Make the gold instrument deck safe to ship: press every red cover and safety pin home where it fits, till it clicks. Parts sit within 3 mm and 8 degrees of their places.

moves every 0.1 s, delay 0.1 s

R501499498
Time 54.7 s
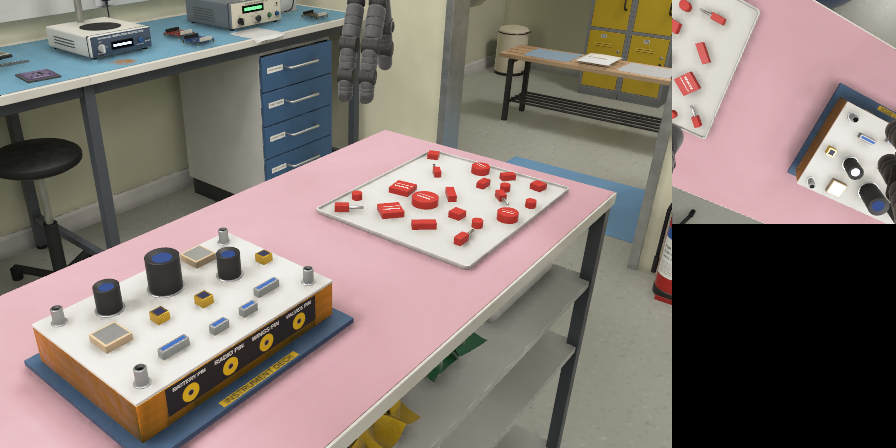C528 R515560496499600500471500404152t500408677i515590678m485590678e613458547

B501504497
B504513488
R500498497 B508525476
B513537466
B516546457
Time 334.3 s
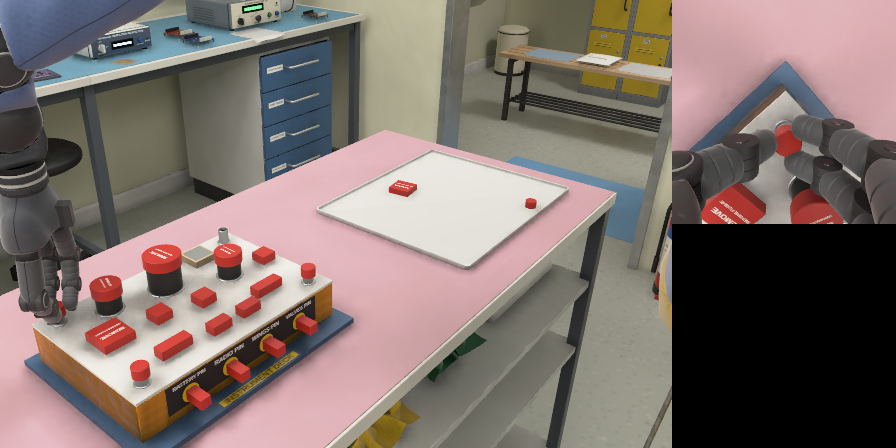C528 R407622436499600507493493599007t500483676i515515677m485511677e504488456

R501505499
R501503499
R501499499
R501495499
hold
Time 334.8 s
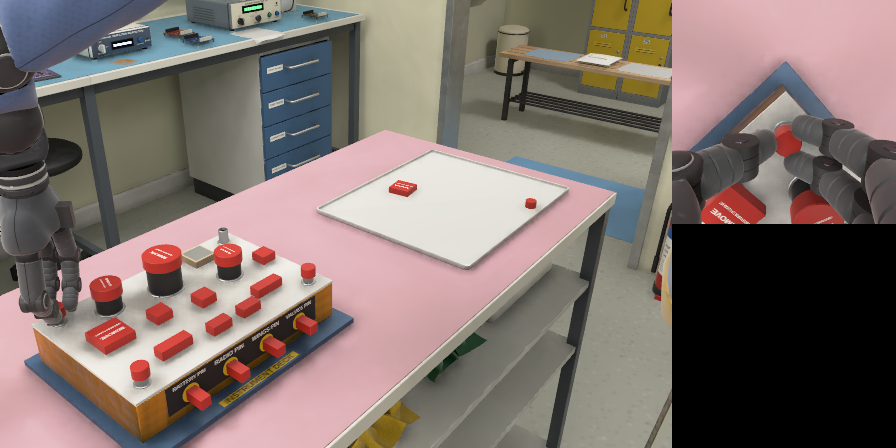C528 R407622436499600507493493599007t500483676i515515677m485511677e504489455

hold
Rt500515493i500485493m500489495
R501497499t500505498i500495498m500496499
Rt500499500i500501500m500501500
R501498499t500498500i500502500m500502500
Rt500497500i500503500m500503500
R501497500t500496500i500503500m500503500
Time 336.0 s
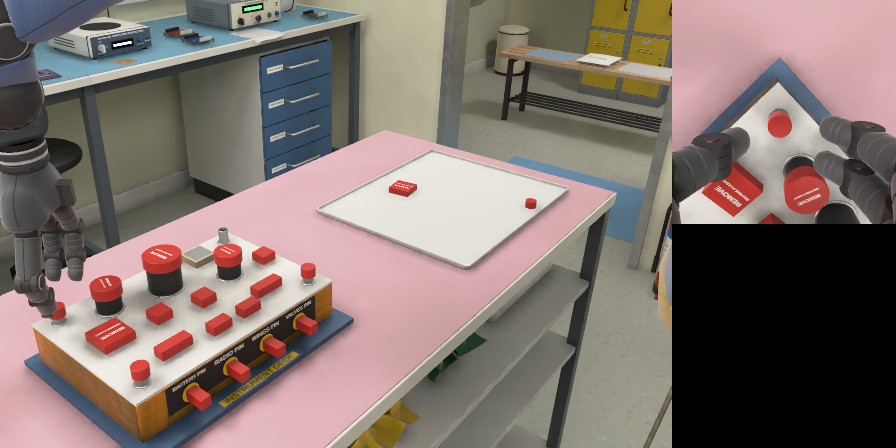C528 R410612439498600507498493600065t500455677i515543678m485541678e507480462

R535477538499516500500t500497500
R539483544499519499500
R542489547499520499500
R542492546499520499500
R543495547499520499500
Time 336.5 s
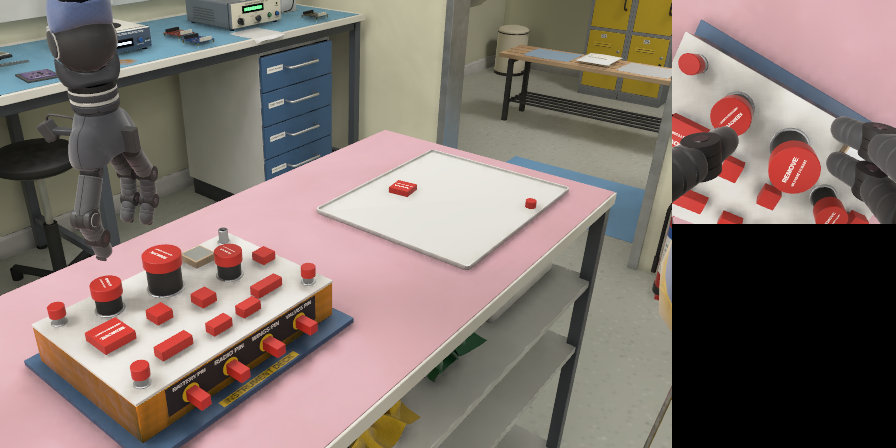C528 R430604462500600506531494595071t500452676i515546678m485546678e524472491

R543497546499520499500
R543499547499520499500
R542501546499520499500
R542502546500521499500
R541503545500520500500
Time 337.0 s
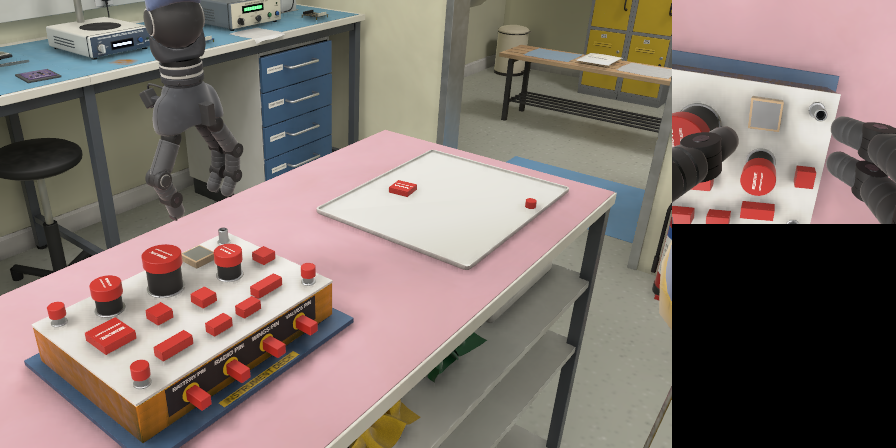C528 R451604485502600504561496579071t500452676i515546678m485546678e541473511

R541504545500520500500e542506534
R542505545499520500500e542506531
R542505546500520499500
R541505545500519500500
R541506544500519500500
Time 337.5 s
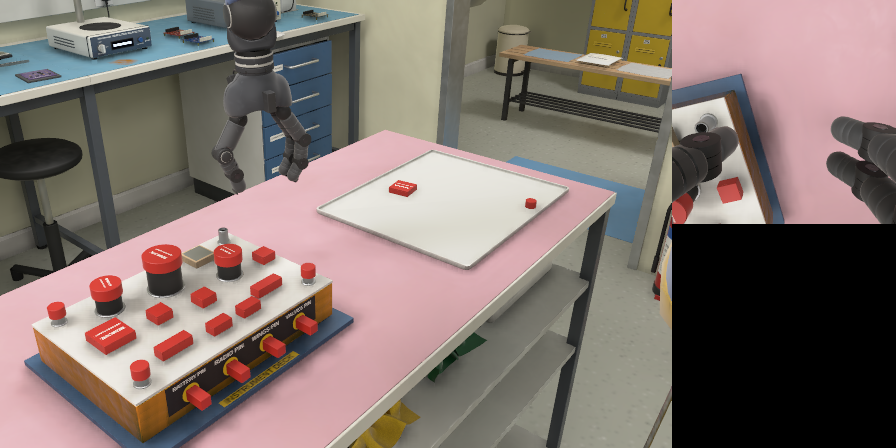C528 R476607513502600502588497548071t500452676i515546678m485546678e570476533

R542508544500520500500
R541509545500520500500
R542509545500520500500e543508518
R541509545500520500500
R541509545500520500500
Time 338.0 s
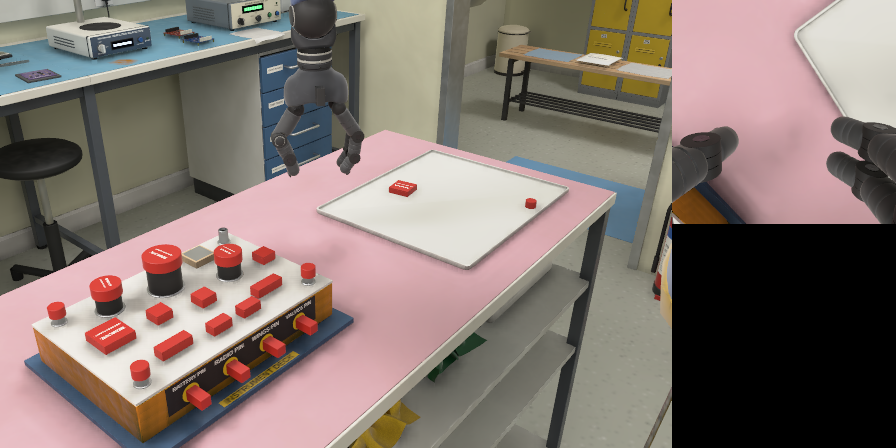C528 R498613538502600500599498512071t500452676i515546678m485546678e595481544

R541511544500519501500
R540512544501519501500
R541513544501519500500e534510508
R540514543501519500500
R539515543501519501500
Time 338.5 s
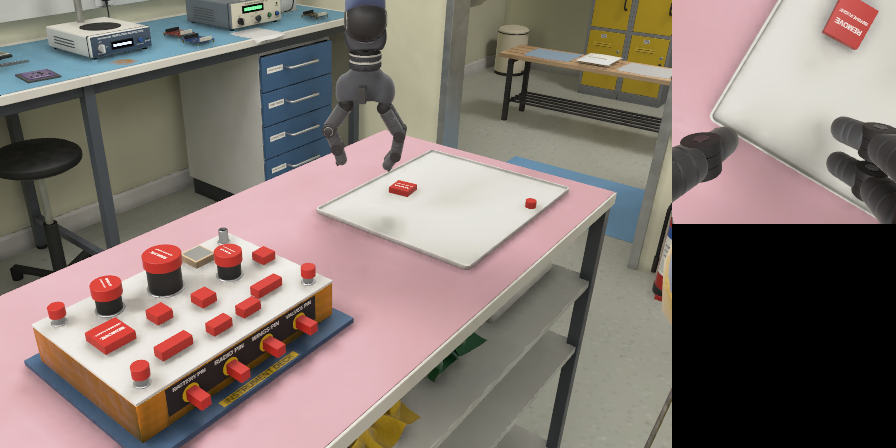C528 R520620563501600500597499476071t500452676i515546678m485546678e616486549

R539518542501519501500
R537518540501518500500
R531520533501515500500
R522520523501510501500e507512501
R513517513501506500500e501510499
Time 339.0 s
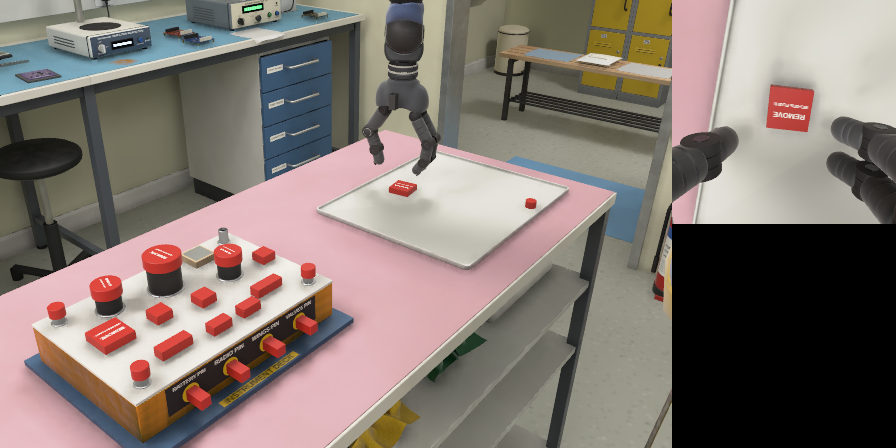C528 R537630582500600500587500450071t500452676i515546678m485546678e627493551

R505512504
R501507499501501500500
hold
hold
hold
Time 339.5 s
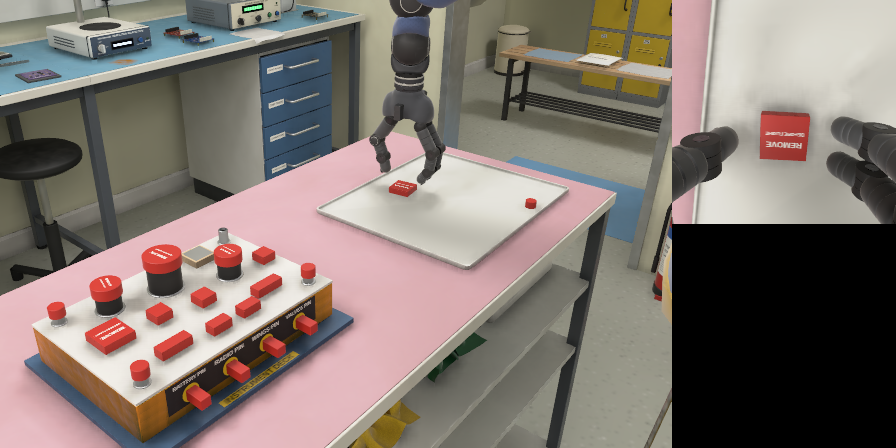C528 R539636585500600500585500447071t500452676i515546678m485546678e628496551

hold
hold
R499497497
hold
hold
hold
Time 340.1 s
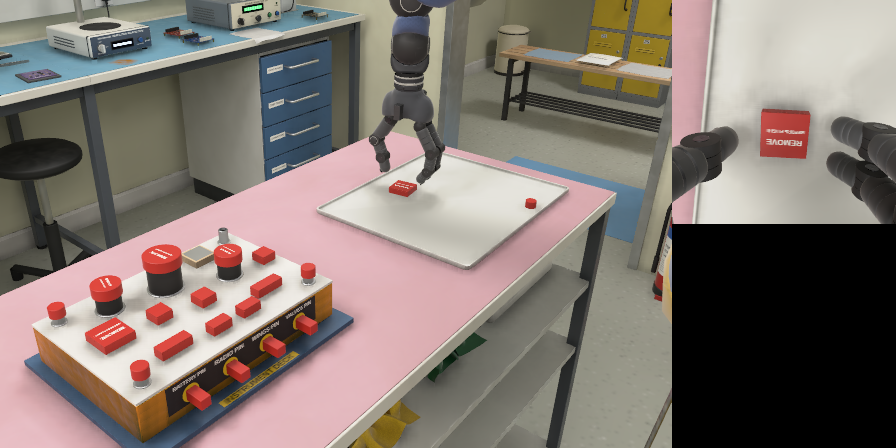C528 R539635584500600501585501447071t500452676i515546678m485546678e628496551

R500506499499500499500t500505500i500495500m500495500
R500514499498499498500
R500516498t500505500i500495500
R500513498t500505500i500495500m500495500
R500508498t500505500i500495500m500495500
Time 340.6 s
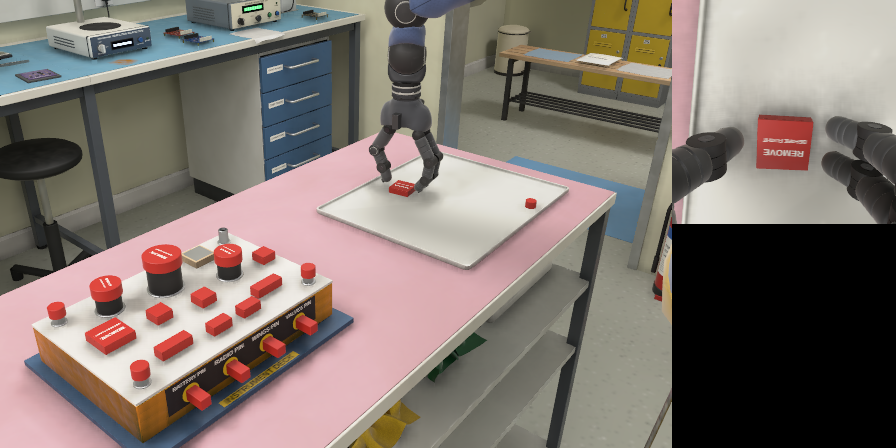C528 R539642584502600499585498447061t500458677i515541678m485541678e624499550

R501505498t500501500i500499500m500500501
Rt500505500i500496500m500497500
Rt500511498i500492499m500493499
Rt500515497i500489498m500489498
hold
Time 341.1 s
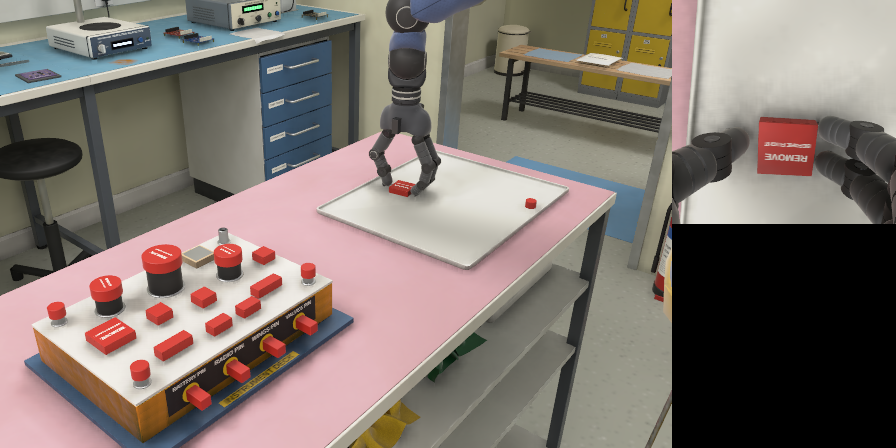C528 R538643584501600499585499447044t500466675i515532677m485533677e624500550

Rt500497501i500502501m500502501
Rt500501501i500500501m500500501
Rt500505500i500496500m500497500
Rt500508499i500493499m500493499
hold
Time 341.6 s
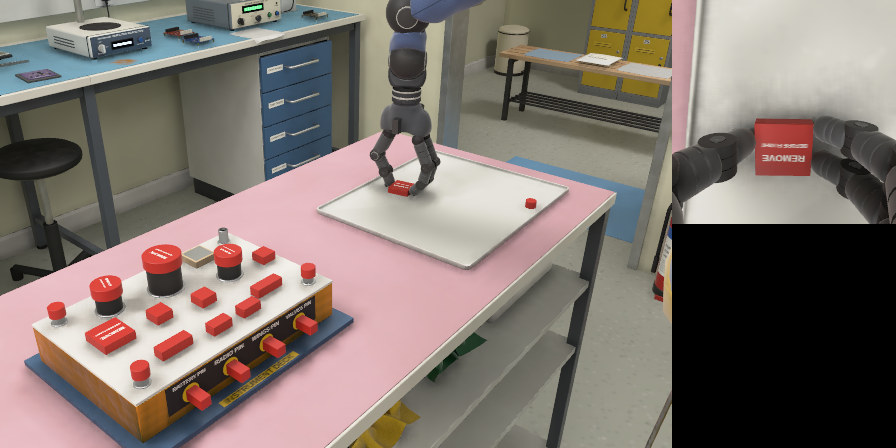C528 R538643584501600499585499447043t500466676i515531678m485533678e624500550

Rt500510498i500494499m500494499
Ri500494499m500494499
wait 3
R502500498
R502498498
R502496498
R501495498
R500494498
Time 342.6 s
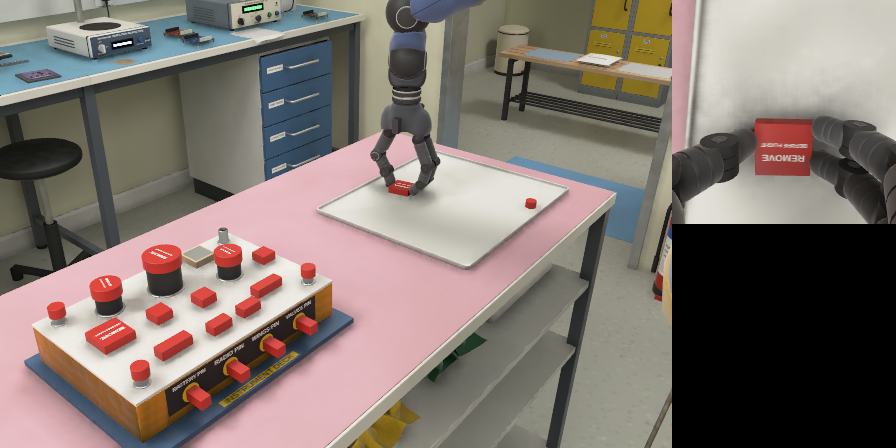C528 R539643584501600499585498447041t500467676i515531678m485532678e625500550

R500494498i500493498m500493498
hold
hold
R500498498
hold
